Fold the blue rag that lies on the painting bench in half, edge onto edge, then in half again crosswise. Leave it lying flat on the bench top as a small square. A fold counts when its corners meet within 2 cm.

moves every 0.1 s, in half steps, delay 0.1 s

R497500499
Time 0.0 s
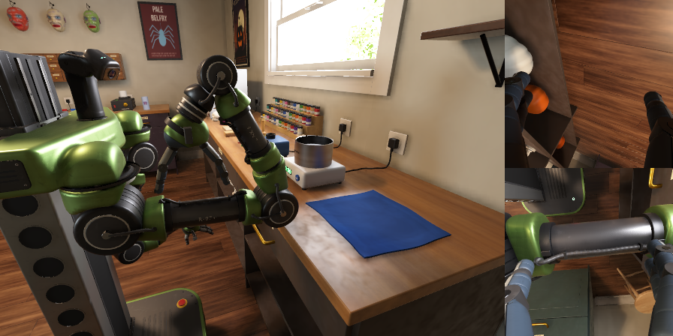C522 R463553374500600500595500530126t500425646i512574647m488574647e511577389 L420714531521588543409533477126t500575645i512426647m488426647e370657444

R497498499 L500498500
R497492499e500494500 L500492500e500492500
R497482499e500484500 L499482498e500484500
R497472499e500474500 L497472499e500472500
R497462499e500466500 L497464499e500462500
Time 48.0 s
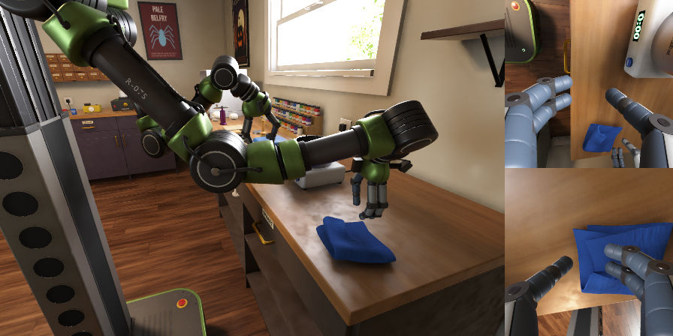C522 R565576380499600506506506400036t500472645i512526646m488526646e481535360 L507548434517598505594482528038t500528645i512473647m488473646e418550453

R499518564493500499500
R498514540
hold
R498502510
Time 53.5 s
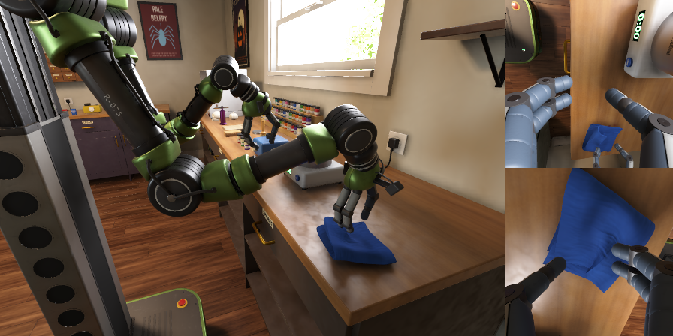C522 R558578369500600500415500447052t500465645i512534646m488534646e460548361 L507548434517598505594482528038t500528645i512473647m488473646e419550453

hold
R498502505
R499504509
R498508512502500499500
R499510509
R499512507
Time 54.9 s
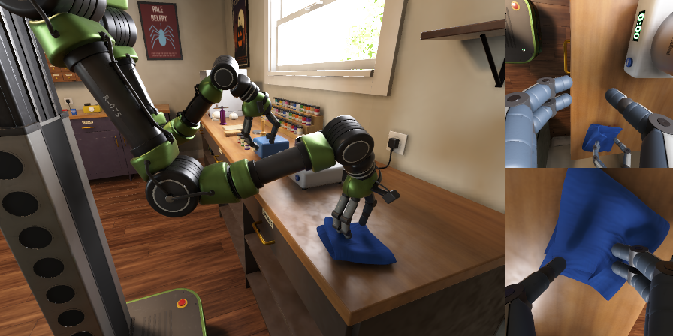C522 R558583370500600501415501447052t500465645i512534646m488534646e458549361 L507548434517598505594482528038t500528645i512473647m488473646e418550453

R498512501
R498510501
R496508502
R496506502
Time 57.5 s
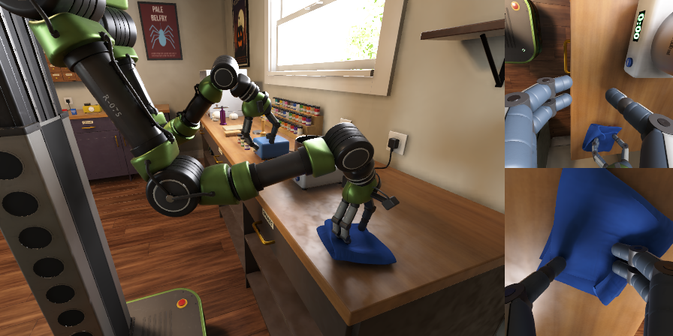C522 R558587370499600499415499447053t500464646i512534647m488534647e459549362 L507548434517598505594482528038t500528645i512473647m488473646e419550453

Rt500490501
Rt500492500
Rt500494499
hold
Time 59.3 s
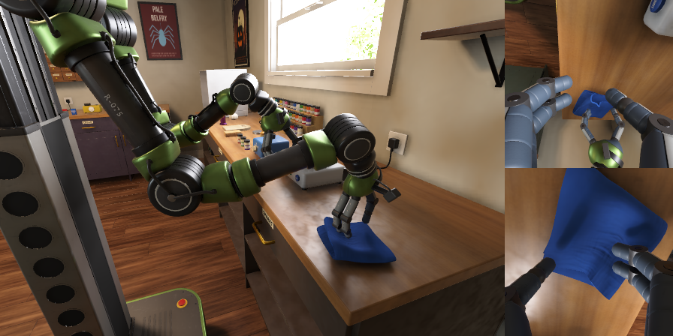C522 R558582371499600499415499448066t500452645i512535647m488535646e459548362 L523559417522592467592491537038t500528645i512473647m488473646e422549454

L543536464470494491500
L521518482
hold
R496496502
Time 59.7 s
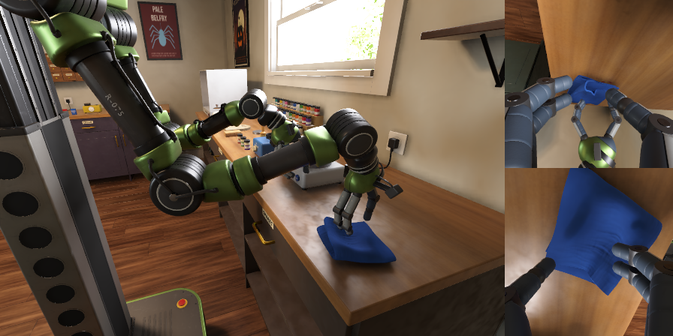C522 R558580370499600499415499448066t500452645i512535647m488535646e460548361 L530564411527584453591494541038t500528645i512473647m488473646e422549455

hold
hold
R496496500 L507508495495500498500
R495492498 L520520485488498497500
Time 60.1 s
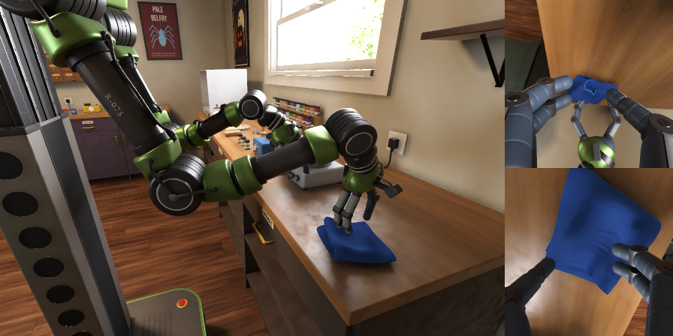C522 R558580370499600499415499448066t500452645i512535647m488535646e460548361 L530564411527584453591494541038t500528645i512473647m488473646e422549455

R491484495 L536536473478496494500
R488480492 L550550465470496491500
R487478490 L557558460465496489500
R485476491 L561562459462494488500
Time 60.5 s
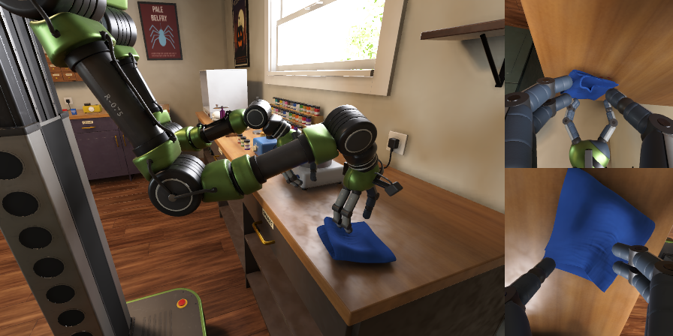C522 R557578369499600499415499448066t500452645i512535647m488535646e460548361 L536570407530577444590496543038t500528645i512473647m488473646e423549455

R488478492 L553556462465494489500
R489482494 L545548468470496491500
R492486497 L532532478477496492500
L517518488487498495500
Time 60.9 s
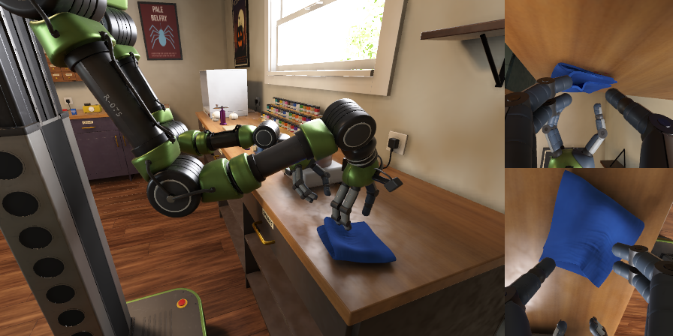C522 R556575368499600500415499448066t500452645i512535647m488535646e459548361 L545578400535565432589500546038t500528645i512473647m488473646e426547455

hold
hold
hold
hold
hold
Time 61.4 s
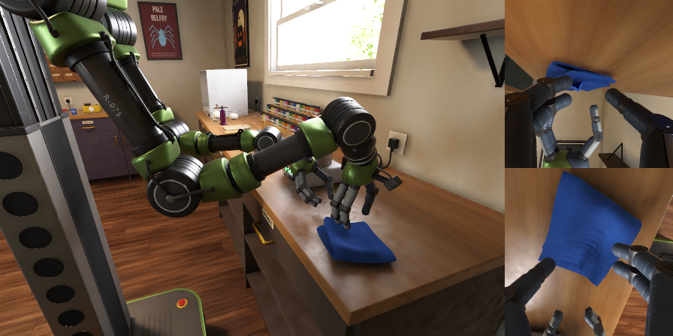C522 R555575368499600499415499448066t500452645i512535647m488535646e459548361 L547580399537561430589500546038t500528645i512473647m488473646e427547455

hold
R498498501 L498500501
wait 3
R501498502500492500500t500506500i500496499m500496500
R504498505500482500500t500512500 L496498502
R508498508500470500500t500512500i500496500m500496501 L495498504
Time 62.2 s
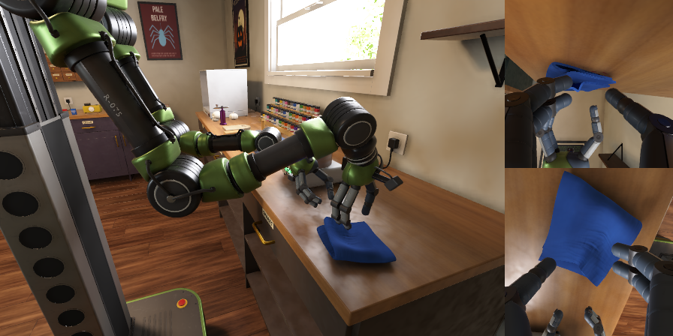C522 R555575368499600499416499446062t500454645i512533647m488534646e459548361 L547580399537561430589500546038t500528645i512473647m488473646e427547455

R511498510502462499500t500512500
R514498512502454499500t500502500i500497500m500497500 L494498507
R514498513502450499500t500502500i500499500m500499500 L493498505
R515498515502448499500t500502500i500499500m500498500 L492496508
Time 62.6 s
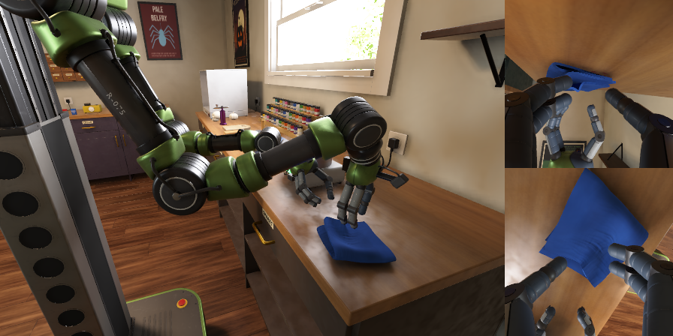C522 R557575369499600500428499431048t500465645i512530647m488531647e463547360 L546580400537561430589500546038t500528645i512473647m488473646e427547455

R515496515501448497500t500506499i500497499m500496499 L492496508
R515498515501446497500t500501500i500499500m500499500 L492496508
R517496514501446497500t500501500i500501500m500501500
R517498514500446500500 L493498505
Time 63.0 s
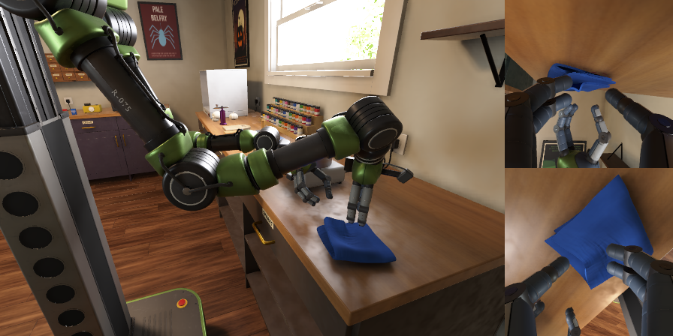C522 R560575371500600500450500413043t500468645i512528646m488528646e468544360 L546580401537562430589500546038t500528645i512473647m488473646e426547455

R517498514500446500500 L494498507
R516498517502446499500 L492498508
R517500519501446497500 L492498508
R517500519501446497500 L492496508
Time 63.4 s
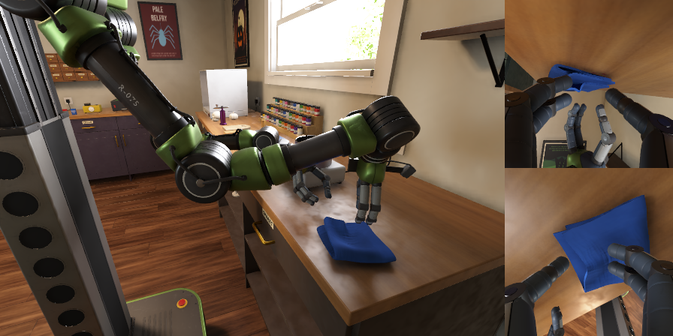C522 R563575373500600500477500403045t500468645i512530646m488530646e474540359 L545580401537561430589500546038t500528645i512473647m488473646e426548456

R517504519501446497500 L494496507
R517506519501448497500 L494496507
R517508519501448497500 L494498507
R517510519500448496500 L492498508
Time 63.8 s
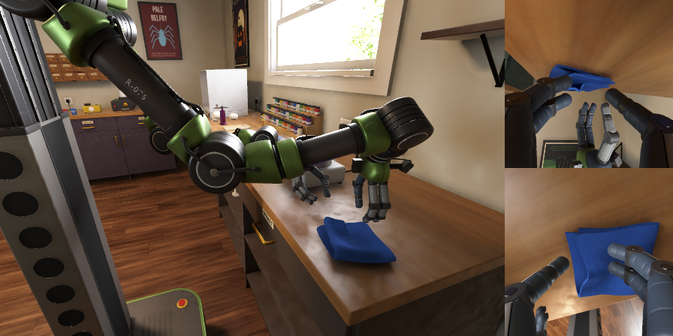C522 R566576376501600500505500400045t500468645i512530646m488530646e480536360 L544580402537561430589500546038t500528645i512473647m488473646e425548456

R516512517500446496500 L492498508
R513514516500446496500 L492498508
R511518515498446496500 L492498508
R509522511497450497500
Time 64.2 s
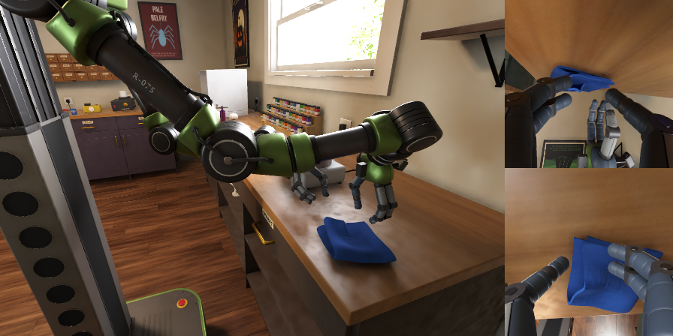C522 R569578378503600501533500406045t500468645i512530646m488530646e486531361 L544580403537562430589500546038t500528645i512473647m488473646e424549457

R508528509494454496500 L493498505
R505528507495462498500 L495496504
R503524507497470497500 L495496504
R500516504497480499500
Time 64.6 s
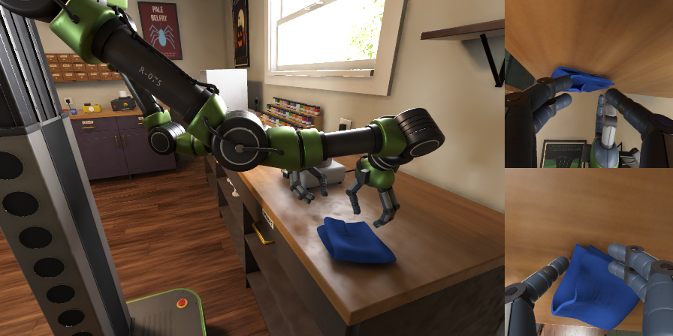C522 R571583380505600499555497416045t500468645i512530646m488530646e491526363 L543580404537561430589500546038t500528645i512473647m488473646e423549457

hold
hold
hold
hold
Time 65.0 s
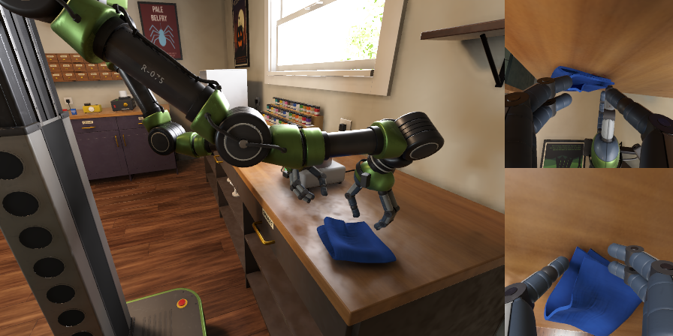C522 R571584380505600499560496420045t500468645i512530646m488530646e492524364 L543580404537561430589500546038t500528645i512473647m488473646e423549457

R496498502
R496502502499500498500
R494508502
R494512501
R496514500
R496514500
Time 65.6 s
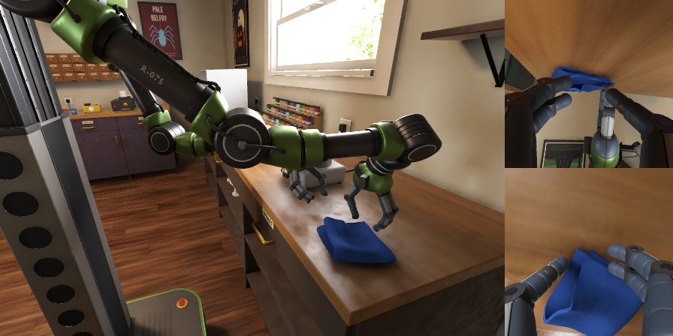C522 R571586380505600499560496420045t500468645i512530646m488530646e492525364 L543580404537561430589500546038t500528645i512473647m488473646e423549457

R498512501
R498512501
R496512502
R496510502
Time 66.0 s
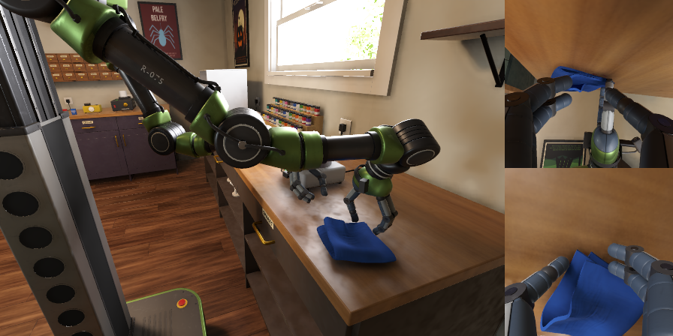C522 R571588380506600499560496420045t500468645i512530646m488530646e492525364 L543580404537561430589500546038t500528645i512473647m488473646e423549457

R496508502
R496506502
R498504501
R498504501
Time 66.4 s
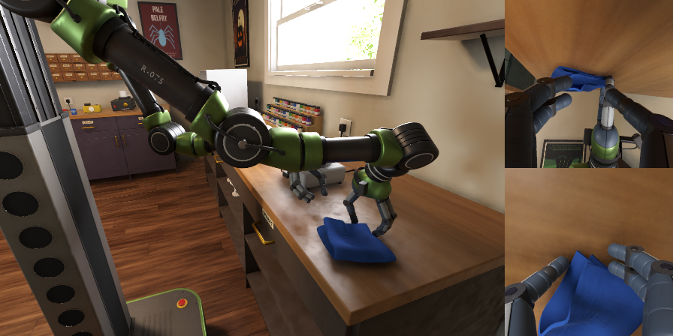C522 R571590380506600499560496420045t500468645i512530646m488530646e492525364 L543580404537561430589500546038t500528645i512473647m488473646e423549457

R498504501m500501500
hold
R496502502
R496504502
hold
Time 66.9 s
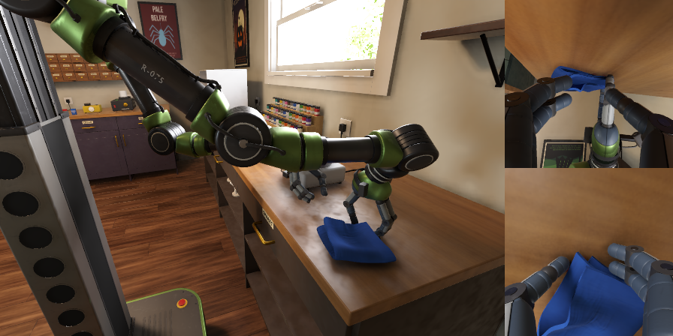C522 R571590380506600499560496420045t500468645i512530646m488531646e492524364 L543580404537561430589500546038t500528645i512473647m488473646e423549457

hold
R498498501
Rt500500501
hold
R496498502t500500501
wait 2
R494500501503500501500
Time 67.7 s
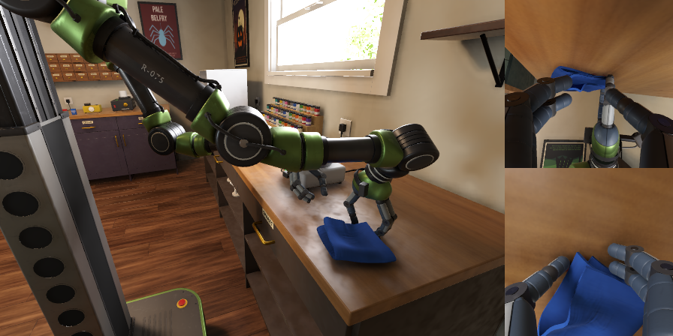C522 R571590380505600499560496420045t500469646i512530646m488531646e492524364 L543580404537561430589500546038t500528645i512473647m488473646e423549457

R494500501503500503500
R493500499507500506500t500499500
R496498500509500507500
R496498500
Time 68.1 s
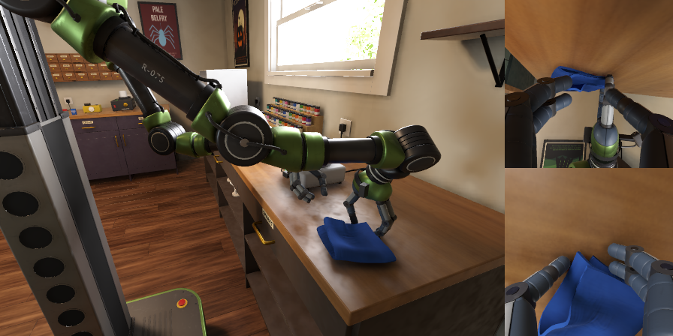C522 R571591380504600501560499420044t500469646i512530646m488531646e493524363 L543580404537561430589500546038t500528645i512473647m488473646e423549457

hold
Rm500499500
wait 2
Rt500506500
hold
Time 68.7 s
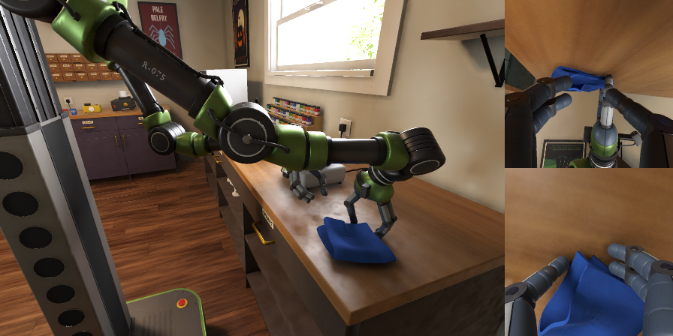C522 R571590380502600504560502420045t500468646i512530646m488531646e494522363 L543580404537561430589500546038t500528645i512473647m488473646e423549457

Rt500506500
Rt500506500
Rt500506500
Rt500506499
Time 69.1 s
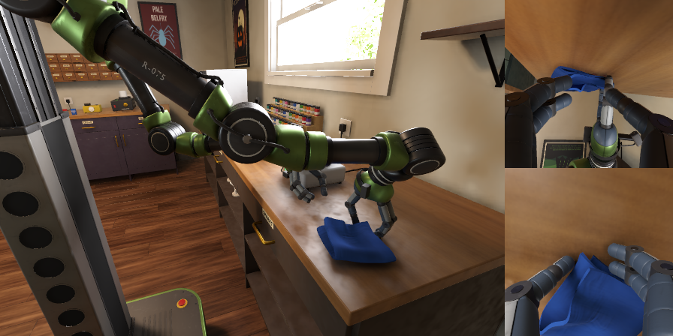C522 R571590380502600504560502420038t500475646i512530646m488531646e494522363 L543580404537561430589500546038t500528645i512473647m488473646e423549457

hold
hold
Rt500501500
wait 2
Rt500494500
hold
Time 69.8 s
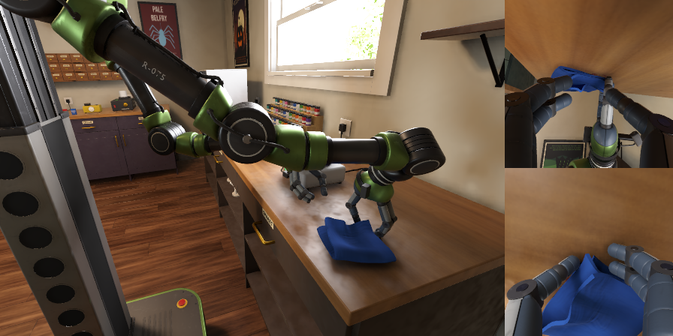C522 R571590380502600504560502420032t500481645i512530646m488531646e494522363 L543580404537561430589500546038t500528645i512473647m488473646e423549457

hold
Rt500494500
Rt500494500
Rt500494500
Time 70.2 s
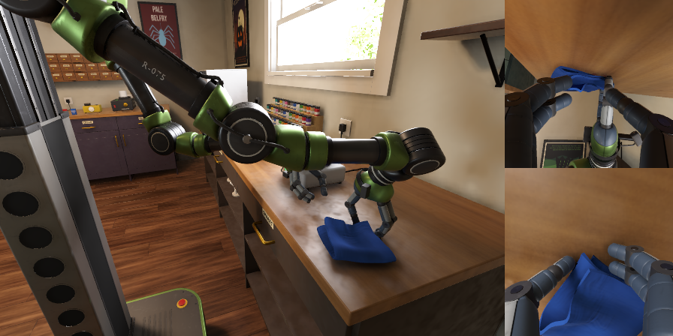C522 R571590380502600504560502420039t500474645i512530646m488531646e494522363 L543580404537561430589500546038t500528645i512473647m488473646e423549457

Rt500494500
hold
hold
hold
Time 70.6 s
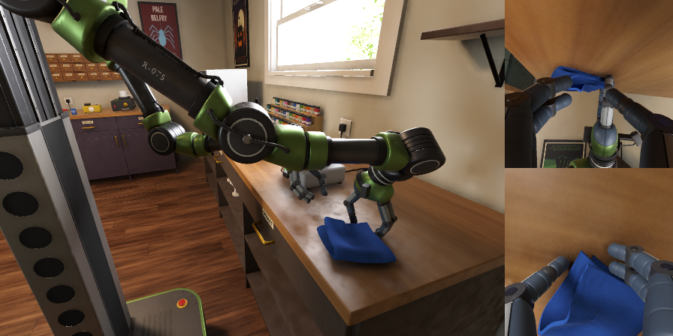C522 R571590380502600504560502420046t500467645i512530646m488531646e494522363 L543580404537561430589500546038t500528645i512473647m488473646e423549457

hold
Rt500503501
hold
Rt500503501
Rt500504501
Rt500504501
Rt500505500
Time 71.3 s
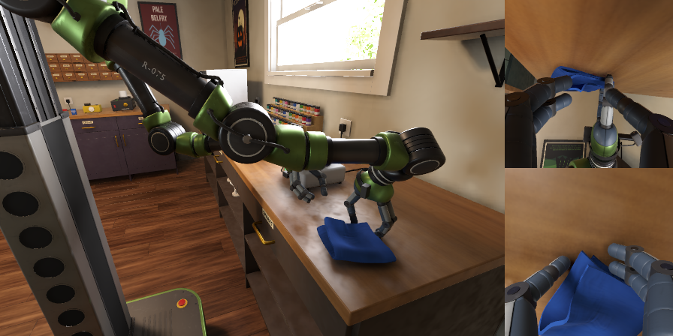C522 R571590380502600504560502420043t500470647i512530646m488531646e494522363 L543580404537561430589500546038t500528645i512473647m488473646e423549457

Rt500506500
Rt500506500
Rt500506500
Rt500506499
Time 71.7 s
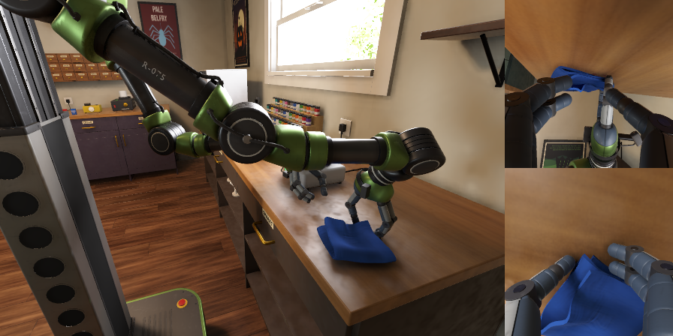C522 R571590380502600504560502420037t500476647i512530646m488531646e494522363 L543580404537561430589500546038t500528645i512473647m488473646e423549457

Rt500507499
Rt500507499
Rt500506499
Rt500505499
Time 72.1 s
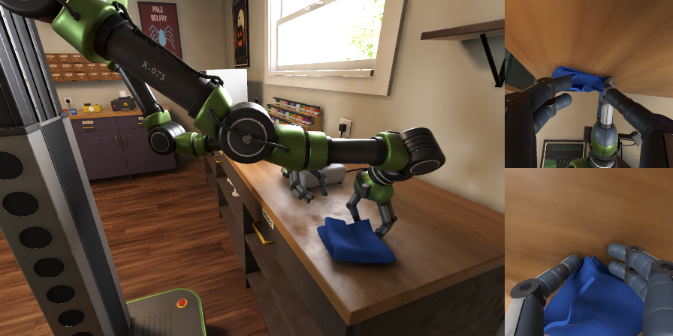C522 R571591380502600504560502420030t500483646i512530646m488530646e494522363 L543580404537561430589500546038t500528645i512473647m488473646e423549457

hold
Rt500497499
Rt500491502
hold
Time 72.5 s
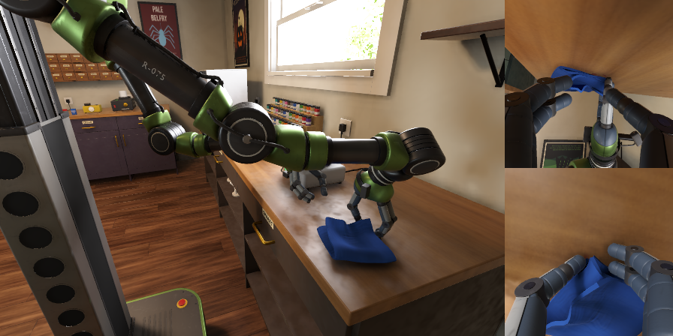C522 R571591380502600504560502420026t500487645i512530646m488530646e494522363 L543580404537561430589500546038t500528645i512473647m488473646e423549457

Rt500490502
Rt500490502
Rt500490502
Rt500490501
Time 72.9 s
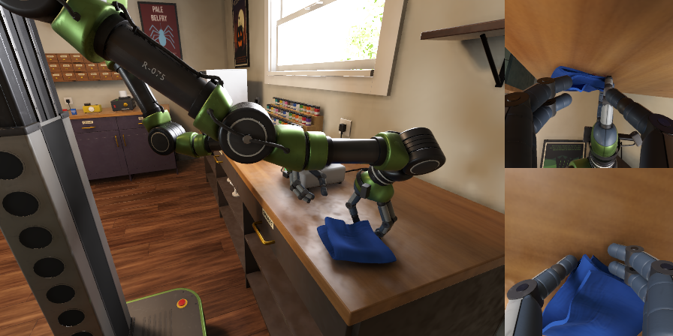C522 R571590380502600504560502420037t500476647i512530646m488530646e494522363 L543580404537561430589500546038t500528645i512473647m488473646e423549457

Rt500490501
Rt500490501
Rt500490500
Rt500490500
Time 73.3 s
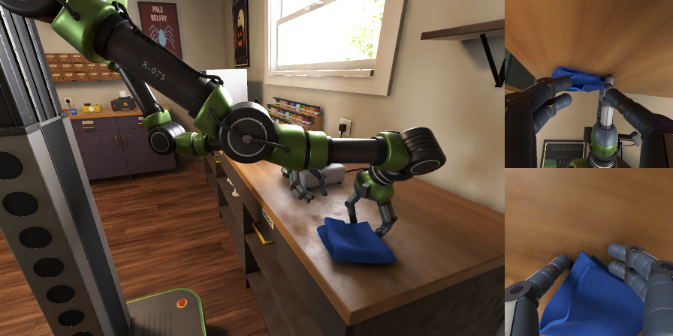C522 R571590380502600504560502420046t500466649i512530646m488530646e494522362 L543580404537561430589500546038t500528645i512473647m488473646e423549457

Rt500491500
Rt500491499
Rt500493499
hold
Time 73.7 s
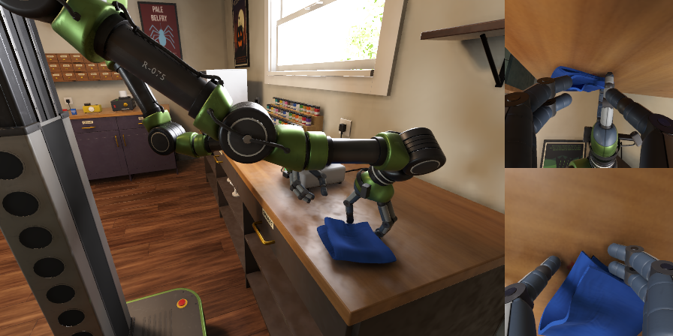C522 R571590380502600504560502420057t500456649i512530646m488530646e494522363 L543580404537561430589500546038t500528645i512473647m488473646e423549457

R496496502t500498497i500510500m500510500
R498492501t500504498
R503484501t500506498
R509476501t500498500i500495500m500495500
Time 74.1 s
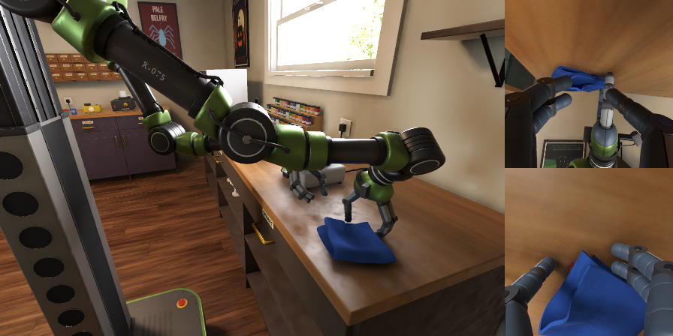C522 R570590380502600504560502420066t500453646i512536647m488536646e494522363 L543580404537561430589500546038t500528645i512473647m488473646e423549457

R509474501500500500500t500499500i500489499m500489499
R506480499t500501500i500499500m500500501
Rt500506499i500506500m500506500
R498492501t500505500
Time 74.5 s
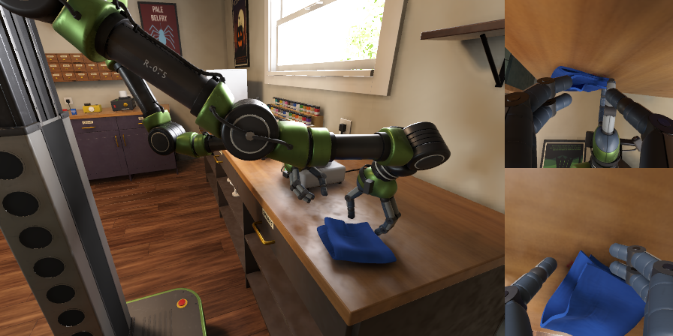C522 R572587380502600504560502420061t500454646i512531646m488532646e495520363 L543580404537561430589500546038t500528645i512473647m488473646e423549457

Rt500503500
hold
hold
Ri500501500
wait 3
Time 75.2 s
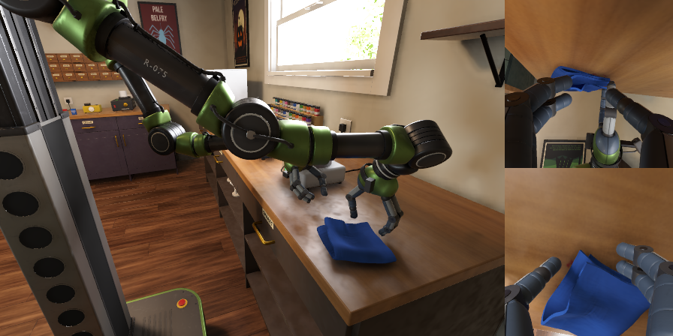C522 R572587380502600504560502420064t500459646i512540646m488540646e496520362 L543580404537561430589500546038t500528645i512473647m488473646e423549457

R496494502 L496496502
R496484502e504480500 L496484502e504484500
R496466502e504464500 L496468502e504468500
R496446502e504448500 L498448501e504452500
R496430502e503442501 L498432501e504444500
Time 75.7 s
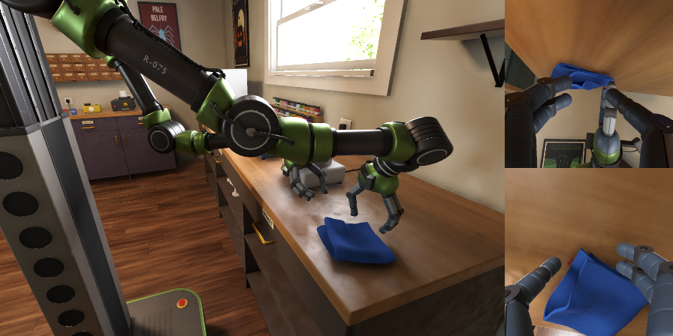C522 R572584380502600504560502420064t500459646i512540646m488540646e496519362 L543577404537561430589500546038t500528645i512473647m488473646e423548457

R494430501e503438501 L498432501e504442500
R496432502e504436500 L498432501e504440500
R496440502e504434500 L498440501e504440500
R496438502e504434500 L498438501e504440500
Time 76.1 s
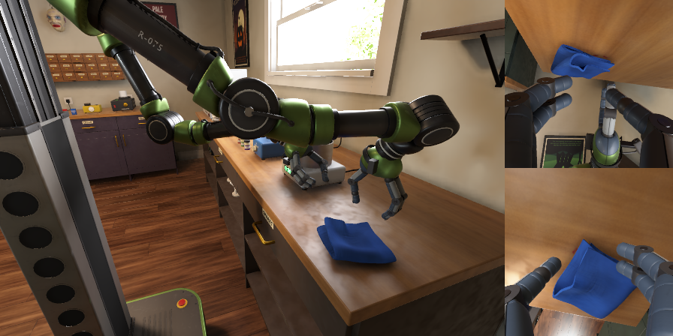C522 R572574380502600504560502420064t500459646i512540646m488540646e495511362 L543567404537561430589500546038t500528645i512473647m488473646e423539457

R496440502e504434500 L496440502e504440500
R496440502e504434500 L496440502e504440500
R496448502e507432501 L496448502e503440501
R496462502e507442501 L496462502e504450500
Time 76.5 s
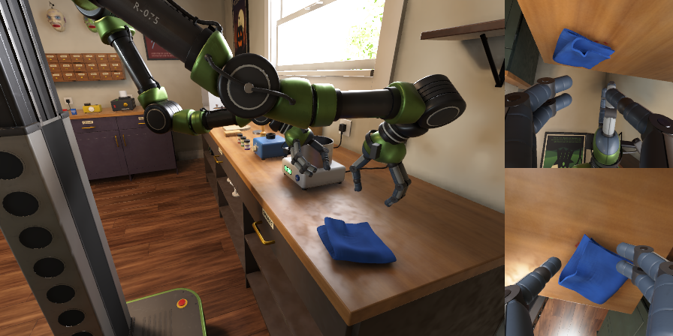C522 R572565380502600504560502420064t500459646i512540646m488540646e495502363 L543558404537561430589500546038t500528645i512473647m488473646e423530457

hold
hold
hold
hold
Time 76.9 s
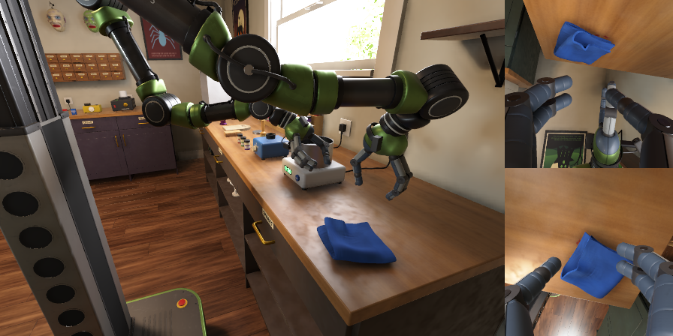C522 R572562380502600504560502420064t500459646i512540646m488540646e495495363 L543555404537561430589500546038t500528645i512473647m488473646e423524457

L498498501
R496506500e504504500 L498508501e504508500
R496522500e504520500 L496524502e504524500
R496544500e506534499 L496544502e504542500
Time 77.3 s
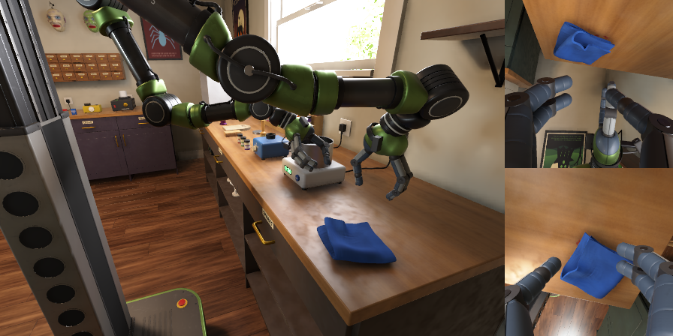C522 R572562380502600504560502420064t500459646i512540646m488540646e495495363 L543555404537561430589500546038t500528645i512473647m488473646e423524457

R496560502e507544501 L498560501e504552500
R496564502e507548501 L498564501e504556500
R496562502e507548501 L498562501e504556500
R496556502e506548499 L498556501e504556500
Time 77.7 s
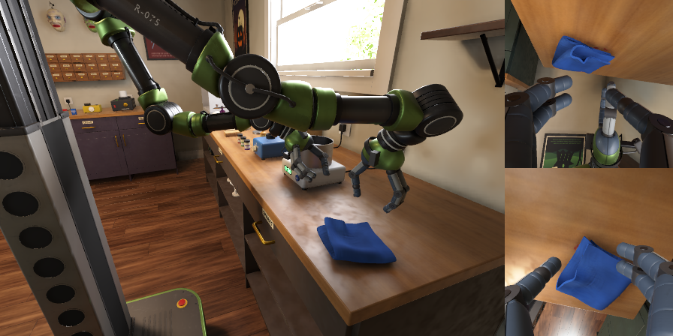C522 R572572380501600504560502420064t500459646i512540646m488540646e496502362 L543564404537562430589500546038t500528645i512473647m488473646e423531457

R496552502e504550500 L496554502e504556500
R496550502e504552500 L496552502e504556500
R496542502e503554501 L496544502e504556500
R496528502e503540501 Le504542500
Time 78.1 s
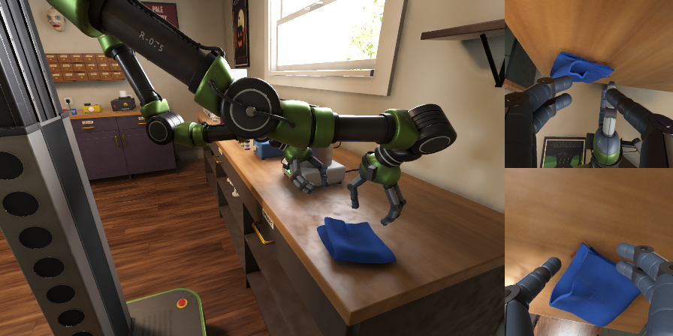C522 R572580380502600504560502420064t500459646i512540646m488540646e496511363 L543573404537561430589500546038t500528645i512473647m488473646e423540457

hold
hold
hold
hold
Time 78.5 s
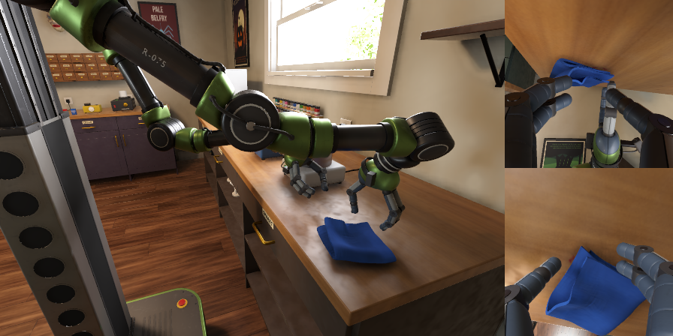C522 R572583380502600504560502420064t500459646i512540646m488540646e495516363 L543576404537561430589500546038t500528645i512473647m488473646e423545457

hold
L498500501
Rt500503500i500497500m500497500
R500500496504494498500t500512500i500488500m500488500
R504502489507490495500t500512500
R509506485510486493500t500512500i500488500m500488500
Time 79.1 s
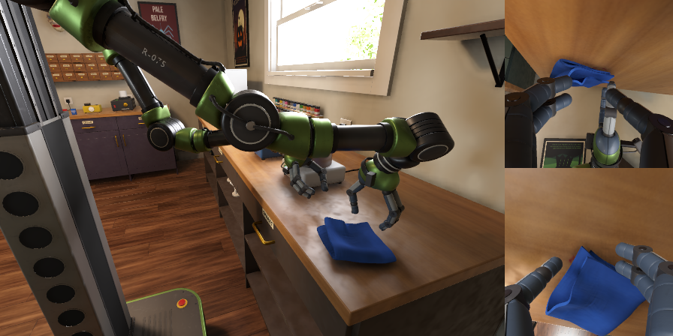C522 R572583380502600504561502421057t500462646i512537647m488537646e496516362 L543576404537561430589500546038t500528645i512473647m488473646e423545457

R511512484510486493500t500503500i500497500m500497500
R506516489507490495500t500502500i500498500m500498500
R499516494t500502500i500499500m500499500
R490516498t500506498i500496499m500496499
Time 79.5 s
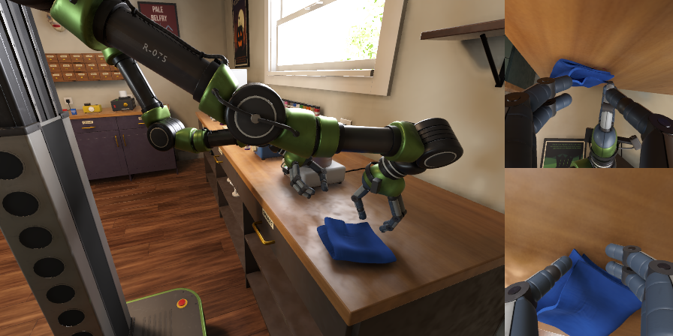C522 R574585378504599509566504425039t500471646i512527647m488527646e498512360 L543576404537561430589500546038t500528645i512473647m488473646e423545457

R486514502t500501500i500499500m500499500
R484512503t500504499i500497499m500497499
R482510503t500500501i500500501m500500501
R484508503t500504500i500497500m500497500
